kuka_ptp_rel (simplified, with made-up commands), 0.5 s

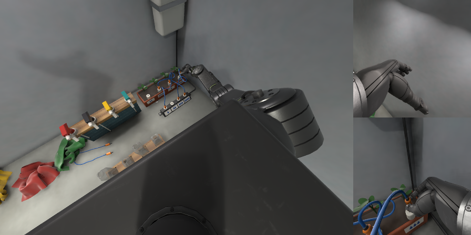R joints 26 28 -2 41 76 -26 1, 627 -423 134, 48 54 -69, 75 -67 -1, 2, tips 10 28 104, 13 47 105, 6 38 53, -9 36 46, -19 36 42. L joints 47 95 -7 143 61 -67 139, 435 281 710, 77 -56 -31, -60 -80 -3, 81, tips 13 10 103, 18 -89 104, 3 -89 105, -11 -90 102, -24 -88 86. Torso joints 916. Base. Head -34 66. Camera 103 -33 783, 34 -23 -91, -56 -83 0

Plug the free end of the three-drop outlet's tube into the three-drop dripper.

R: PTP_REL {A1 0.10, A2 -0.06, A3 0.10, A4 -0.32, A5 0.34, A6 0.00, A7 -0.55}
R: GRIP(0.0)
R: SET_thumb({thumb_x -0.8, thumb_y -14.2, thumb_z 9.0})
R: SET_index({index_x -4.0, index_y 14.8, index_z 9.9})
L: PTP_REL {A1 -0.06, A2 -0.06, A3 0.03, A4 -0.03, A5 -0.03, A6 -0.03, A7 -0.04}
